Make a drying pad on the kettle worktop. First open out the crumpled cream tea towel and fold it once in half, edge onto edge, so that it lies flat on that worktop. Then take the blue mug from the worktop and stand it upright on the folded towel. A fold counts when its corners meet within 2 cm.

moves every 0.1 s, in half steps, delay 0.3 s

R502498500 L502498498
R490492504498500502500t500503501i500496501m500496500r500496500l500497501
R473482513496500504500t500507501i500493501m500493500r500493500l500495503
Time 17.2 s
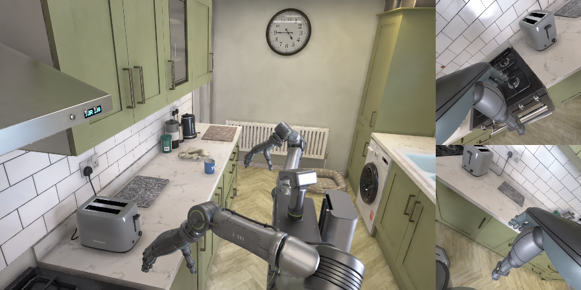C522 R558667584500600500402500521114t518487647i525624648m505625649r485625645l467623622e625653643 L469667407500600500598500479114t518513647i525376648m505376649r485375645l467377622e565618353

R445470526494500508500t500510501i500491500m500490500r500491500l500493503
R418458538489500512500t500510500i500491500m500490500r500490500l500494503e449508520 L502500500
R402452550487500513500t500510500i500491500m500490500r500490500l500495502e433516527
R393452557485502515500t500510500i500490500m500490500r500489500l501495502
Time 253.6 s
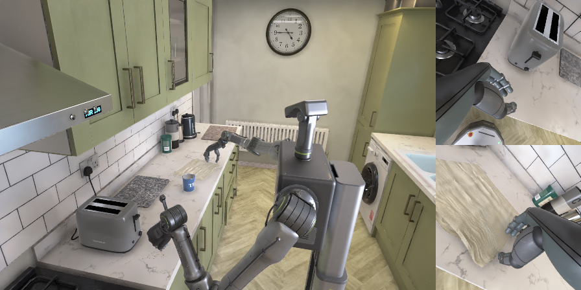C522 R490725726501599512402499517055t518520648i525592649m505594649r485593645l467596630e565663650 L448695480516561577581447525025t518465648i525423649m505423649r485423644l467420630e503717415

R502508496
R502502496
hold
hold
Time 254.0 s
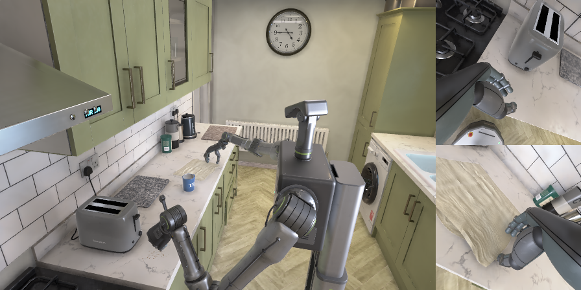C522 R490727725500599511402498517058t518518648i525593649m505594649r485594645l467596630e566665650 L448696480516561577581447525025t518465648i525423649m505423649r485423644l467420630e503718415

R502502496i500501500
hold
hold
R504502496502500502500
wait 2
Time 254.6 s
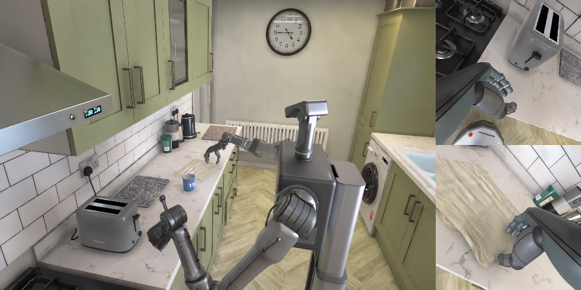C522 R490727725500599511402498517057t518518648i525593649m505594649r485594645l467596630e566665650 L448695480516561577581447525025t518465648i525423649m505423649r485423644l467420630e503718415

R504502496500500502500
Ri500501500
hold
Rt500499501
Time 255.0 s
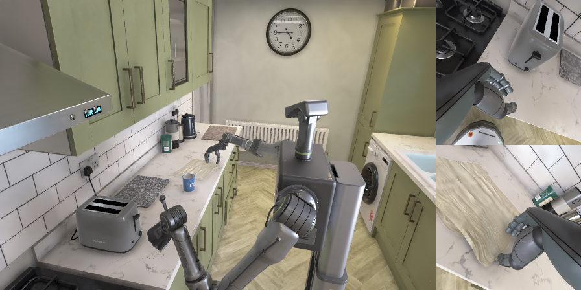C522 R490727725499599512402497517057t518518648i525593649m505594649r485594645l467596630e567666650 L448695480516561577581447525025t518465648i525423649m505423649r485423644l467420630e503718415

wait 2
Rt500498500
hold
R502504496500500500500
R502504498500500498500t500497500r500501500l500501500
R500502498500502498500t500496500i500502500m500501500r500502500l500502500
R500502498500504500500i500501500r500501500l500501500
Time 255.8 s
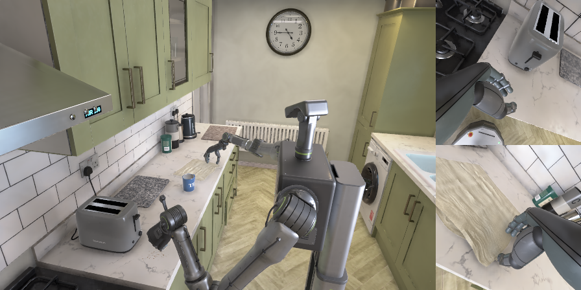C522 R490727724498599512402496517057t518519648i525594649m505594649r485594645l467596630e567666650 L448695480516561577581447525025t518465648i525423649m505423649r485423644l467420630e503718415

R500502500500504500500t500494500i500504500m500503500r500503500l500503500
R500502500500506500500t500496500i500502500m500501500r500501500l500501500
R498502500500506500500t500493500i500506500m500503500r500504500l500503500
R498502500500506500500t500496500i500504500m500501500r500501500l501500500
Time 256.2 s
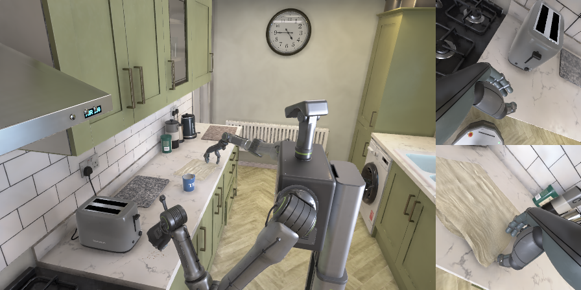C522 R490727725499599511402497518060t518517648i525594649m505594649r485595644l467598630e566665650 L448695480516561577581447525025t518465648i525423649m505423649r485423644l467420630e503718416

R498502500502506500500t501493500i501507500m500504500r500504500l500503500
R498502500502506500500t501496500i501504500m500501500r500501500l500501500
R498502500500506500500t501493500i500506500m500504500r500504500l500503500
R500502500500506500500i500505500l500503500
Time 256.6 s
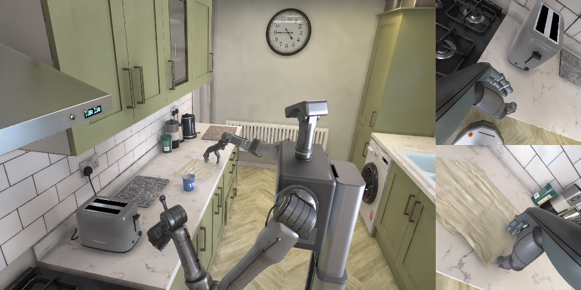C522 R489727725500599511402497521068t517512648i525598649m505597649r485598644l467600630e565665650 L448695480516561577581447525025t518465648i525423649m505423649r485423644l467420630e503718415

R500502498
hold
R502502498500502500500t501502500i500499500m500499500r500498500l500498500
Rt501510500i500495500m500498500r500495500l500495500
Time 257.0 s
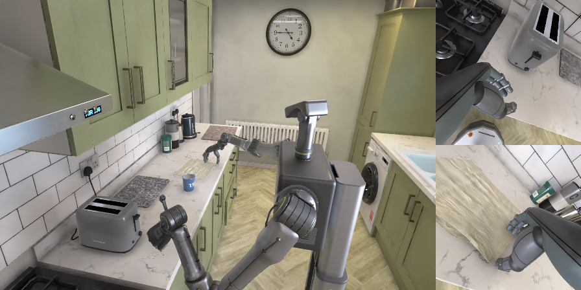C522 R488727726500599511403497525078t517507648i525605649m505601649r485602645l467605630e564665650 L448695480516561577581447525025t518465648i525423649m505423649r485423644l467420630e503718415

Rt501518500i499491501m500496500
Rt501519499i499490500m500495499r500497500l500497500
R502502496t501512500m500495500r500496500l500496500
Rt500504500i500494500m500495500r500493500l500494500
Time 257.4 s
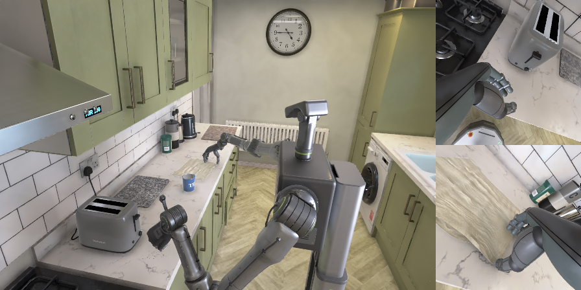C522 R488727726501599511403498526077t517508648i525604649m505601649r485600645l467602630e564665649 L448695480516561577581447525025t518465648i525423649m505423649r485423644l467420630e503718415

Rt501500500i501495500m500495500r500492500l500493500
Rt500499500m500496500r500494500l500494500
R504502496m500497500r500496500l500496500
Ri500497500r500497500l500497500
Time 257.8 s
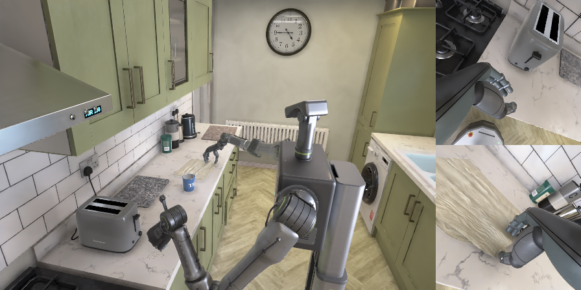C522 R488727726500599511403497526053t518524648i524596649m505594649r485594645l467596630e564665649 L448695480516561577581447525025t518465648i525423649m505423649r485423644l467420630e503718415

R504498496t500498500i500498500m500500501r500499500l501500500
R504492496t500492500i500503500m500506500r500507501l501504501
R504484496t500495500i500500501m500503500r500506500l500506500
R504480496t500493500i500503500m500506500r500509500l500509499
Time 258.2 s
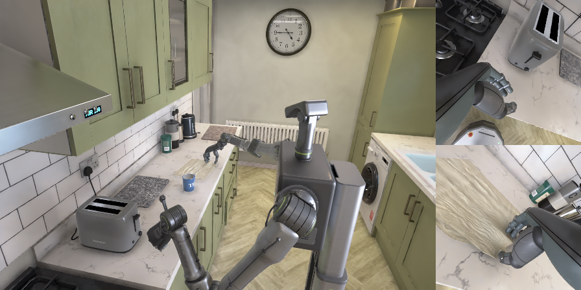C522 R488727726500599511403497526051t518524648i525594649m505590649r485587645l467589630e564666649 L448695480516561577581447525025t518465648i525423649m505423649r485423644l467420630e503718415

R504472494500504500500t500492501i500506500m500507500r500509500l500510499
R505466488500512500500t500489500i500510499m500510500r500511500l500511499
R503466482500522502500t500489500i500510500m500510500r500511500l500509499
R503476478498532502500m500507500
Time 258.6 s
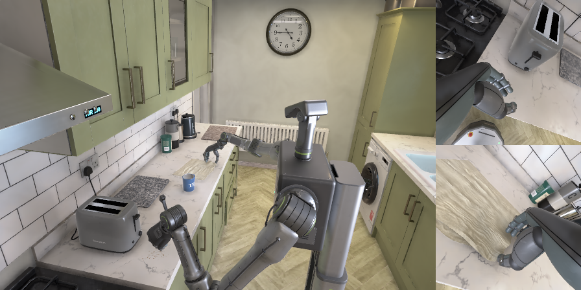C522 R488726726500599511404498526062t518516648i525596649m505596649r485596645l467598630e565665650 L448695480516561577581447525025t518465648i525423649m505423649r485423644l467420630e503718415

R503486476498538504500l500503499
R503492476498542504500
R503496474498544504500
R503496474498544504500
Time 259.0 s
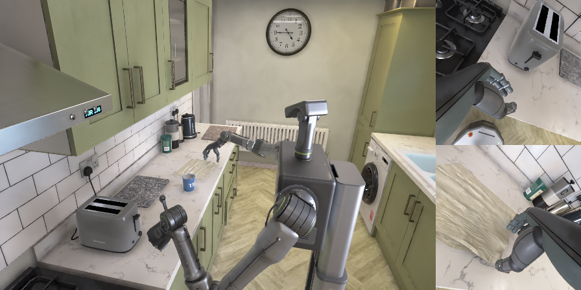C522 R488721724502599511408497538086t518504648i525607649m505607649r485608645l467609629e572666651 L448695480516561577581447525025t518465648i525423649m505423649r485423644l467420630e503718415

R503498472496546504500
R503498472496546504500
R503498472498546504500
R503498474498544504500
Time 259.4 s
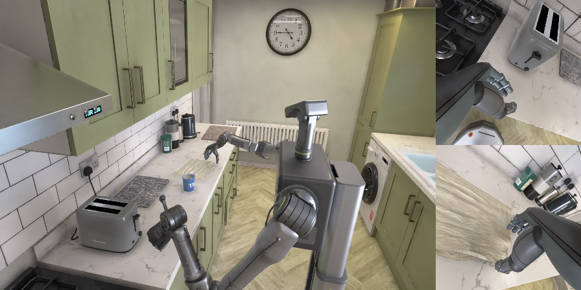C522 R489721720502600509420496560087t518503648i525607649m505608649r485609645l467609629e578670651 L448695480516561577581447525025t518465648i525423649m505423649r485423644l467420630e503717415

R503498474498544504500
R503498474498544504500
R503496474498546504500
R503496472496546504500
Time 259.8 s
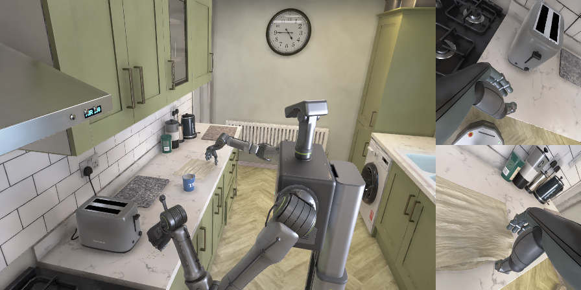C522 R489722715502600506441496580087t518503648i525607649m505608649r485609645l467609629e579674649 L448695480516561577581447525025t518465648i525423649m505423649r485423644l467420630e503718415

R503498474496544504500
R503498476498540502500
R503498478498534502500
R501498482498528502500
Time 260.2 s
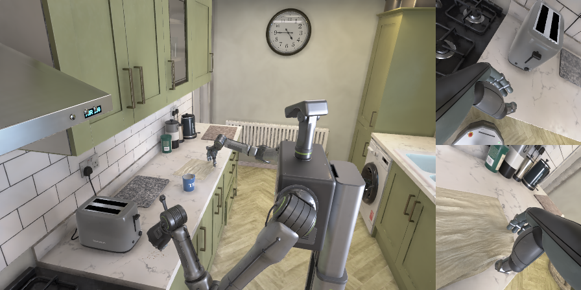C522 R489721712501600504461496592087t518503648i525607649m505608649r485609645l467609629e578676648 L448695480516561577581447525025t518465648i525423649m505423649r485423644l467420630e503718415

R503496486498520502500
hold
hold
hold
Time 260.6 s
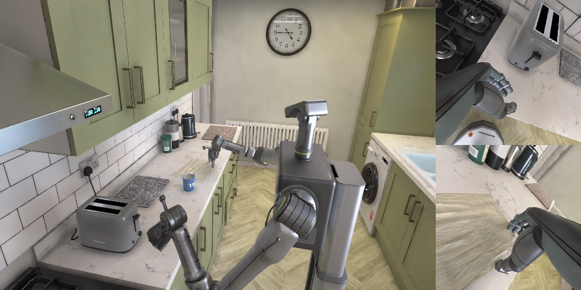C522 R489722709500600503481497598087t518503648i525607649m505608649r485609645l467609629e574679646 L448695480516561577581447525025t518465648i525423649m505423649r485423644l467420630e503718415

hold
R506500496500508500500t500502500m500499500l499500500
R510504496502516500500t500505500i500499500r500496500l500498501
R514510495502522500500t501518500i500492500m500495500
R516514495502522500500t500502500i500498500m500497500r500499500
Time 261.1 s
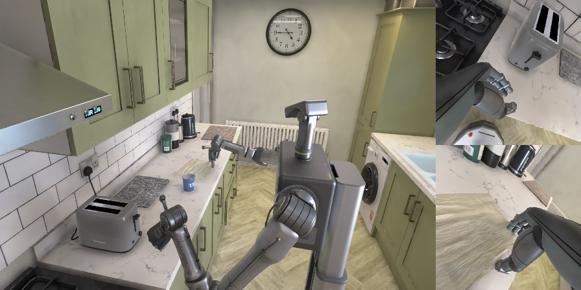C522 R489722708500600503483497598087t518503648i525607649m505608649r485609645l467609629e574679646 L448695480516561577581447525025t518465648i525423649m505423649r485423644l467420630e503718415

R512518497500516500500i500499500r500499500
R508518498i500502500
R504516498
R502514498
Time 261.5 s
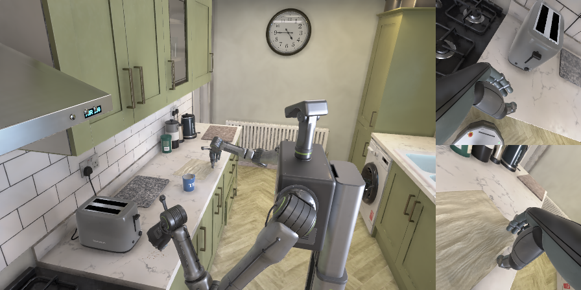C522 R491724708500600503495497600076t518510648i525604649m505604649r485606645l467607630e572681644 L448695480516561577581447525025t518465648i525423649m505423649r485423644l467420630e503718415

R502510498
R502508498
hold
hold
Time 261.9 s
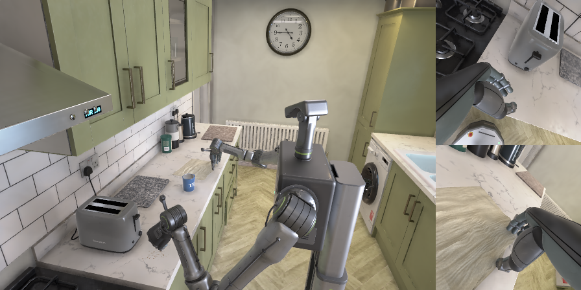C522 R492727708500600503496497600079t517507648i525604649m505604649r485605645l467607630e572683643 L448695480516561577581447525025t518465648i525423649m505423649r485423644l467420630e503718415

hold
Rt501499500
hold
R502504496
hold
Rt501499501
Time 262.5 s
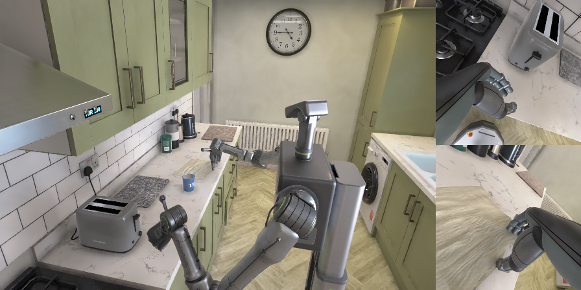C522 R492727708500600503496497600079t517508648i525604649m505604649r485605645l467607630e572683643 L448695480516561577581447525025t518465648i525423649m505423649r485423644l467420630e503718416

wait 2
Rm500501500
R502504498t502496500i500502500m500503500r500502500l500502499
hold
R502504500t502494500i500503500m500504501r500503500l500503499
R504504502t502495499m500504500
R504504502t501494499i500503500m500504500r500503500l500502499
R504504504500500500500t501495500m500504500l500502499
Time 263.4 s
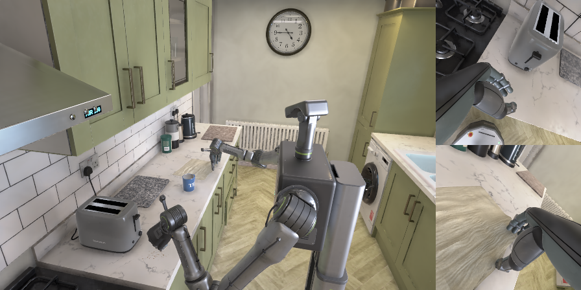C522 R491727708500600502496498600084t518505648i525606650m505607649r485607645l467609629e571682643 L448695480516561577581447525025t518465648i525423649m505423649r485423644l467420630e503718416

Rt501495500i500502500m500504500r500502500
R502502502t501495500i500503500m500505500r500503500l500502499
R502502502t500496499m500505500
hold
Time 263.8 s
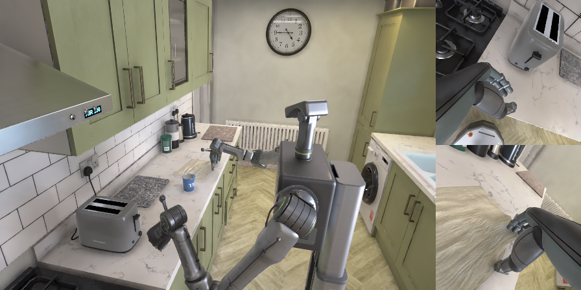C522 R492727709500600502496498600091t519500648i525609650m505610649r485610645l467611628e571682643 L448695480516561577581447525025t518465648i525423649m505423649r485423644l467420630e503718416

Rl500501500
R502496498i500501499
R502488498t499499500
R502478498t499500500m500501500
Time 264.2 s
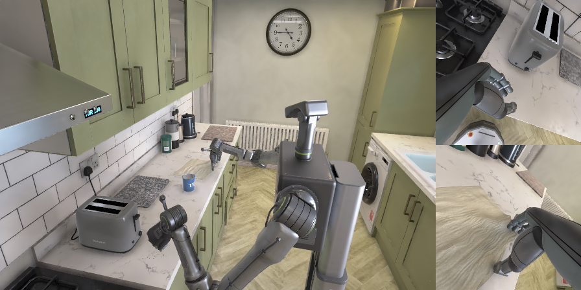C522 R492727710500600502496498600097t519497647i525611650m505613649r485612645l467613627e571682644 L448695480516561577581447525025t518465648i525423649m505423649r485423644l467420630e503718416

R502468498t499502500
R500460496m500498500
R502460496t500502500i500499500m500497500
hold
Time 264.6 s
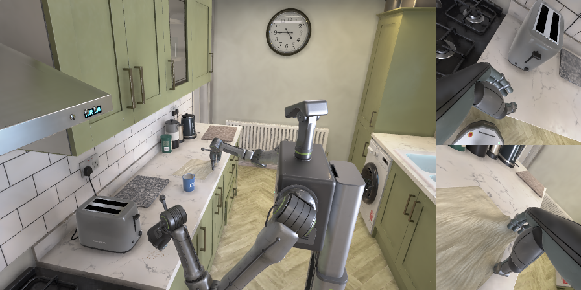C522 R492725710500600502496498600098t518498647i525612649m505614649r485612645l467614627e571681644 L448695480516561577581447525025t518465648i525423649m505423649r485423644l467420630e503718416

R502484498
hold
hold
hold
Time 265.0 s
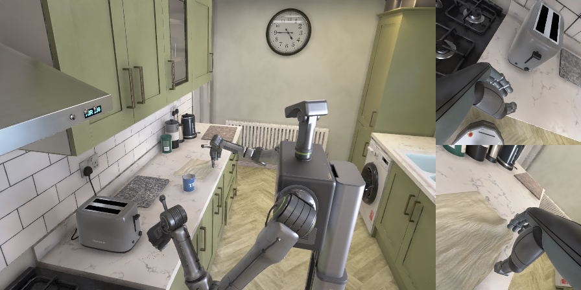C522 R492721710500600502496498600094t518499647i525611649m505612649r485612645l467614627e572679645 L448695480516561577581447525025t518465648i525423649m505423649r485423644l467420630e503718415

R493482484500494500500
R483466467500486500500t500497500i500504500m500503500r500503500l500502499
R468442445500474500500t500494500i500507500m500507500r500507500l500505498
R457428426498466500500t500493500i500507500m500508500r500508500l500506497
R452420412498458498500t500495501m500505500
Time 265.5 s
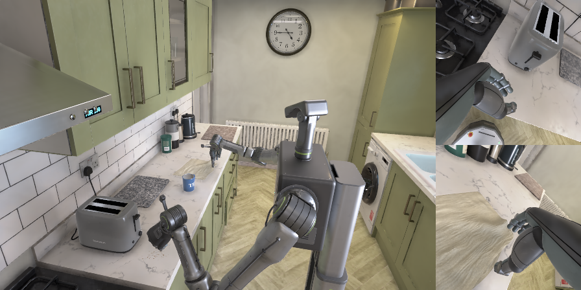C522 R491720709500600502495498600095t518499647i525611649m505612649r485612645l467614627e572679646 L448695480516561577581447525025t518465648i525423649m505423649r485423644l467420630e503718415

R448420404496456498500
R449430396496454498500
R447442390498454500500
R447458382498456500500
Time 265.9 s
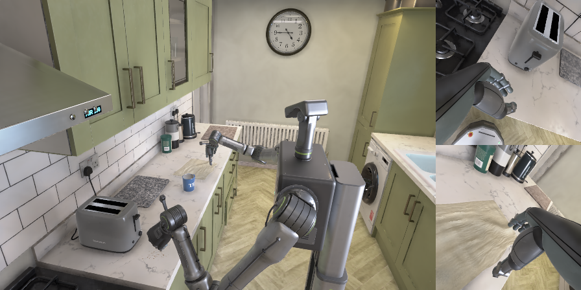C522 R484709697500600502475498597111t518491648i525619649m505620649r485621645l467619624e572677647 L448695480516561577581447525025t518465648i525423649m505423649r485423644l467420630e503718415

R447472376498456500500
R450482372498458500500
R452488372498458500500
R452490372498458500500
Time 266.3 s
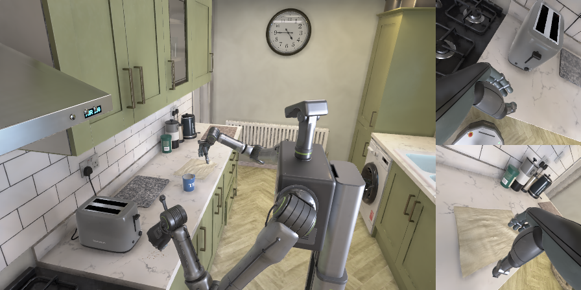C522 R474700677501600501449499586111t518491648i525619649m505620649r485621645l467620624e567677645 L448695480516561577581447525025t518465648i525423649m505423649r485423644l467420630e503718416

R452492372498458500500
R452494372498458500500
R454494372498458500500
R455492378498462500500
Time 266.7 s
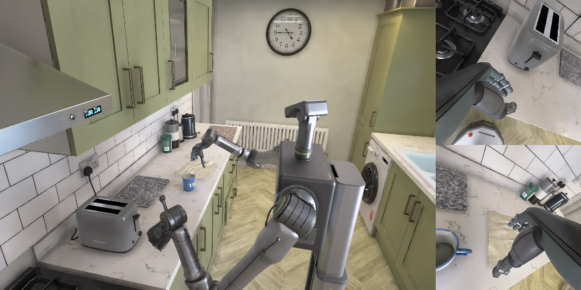C522 R466698659500600501432500574111t518491648i525619649m505620649r485621645l467620624e563682641 L448695480516561577581447525025t518465648i525423649m505423649r485423644l467420630e503718416

R461492390498464500500
R466492410500472500500
R475494431500478500500
R486496455500486500500
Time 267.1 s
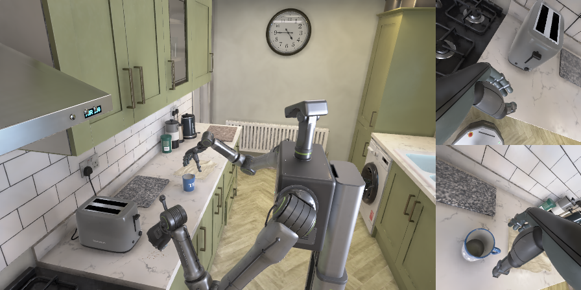C522 R458698636501600501416500554111t518491648i525619649m505620649r485621645l467620624e551690631 L448695480516561577581447525025t518465648i525423649m505423649r485423644l467420630e503718416

hold
hold
hold
hold
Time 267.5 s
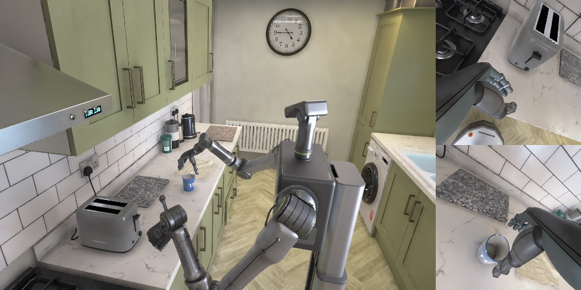C522 R454697628501600501411500546111t518491648i525619649m505620649r485621645l467620624e546693626 L448695480516561577581447525025t518465648i525423649m505423649r485423644l467420630e503718416

hold
hold
R502498500
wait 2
R502498498
hold
